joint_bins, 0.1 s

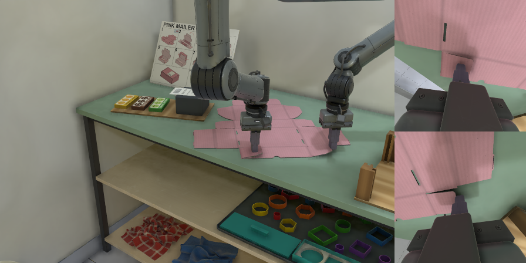R joints 45 32 -108 90 -45 -37 138, 271 -169 24, 0 -2 -100, 0 -100 2, 0. L joints -16 2 -29 88 19 -72 11, 270 93 21, -1 0 -100, 1 -100 0, 0. Torso joints 657. Base. Camera -955 296 686, 90 -1 -44, -2 -100 -2

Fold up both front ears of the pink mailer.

129 128 130 131 124 126 131 0 128 128 128 128 128 128 128 0 128 128 128 128
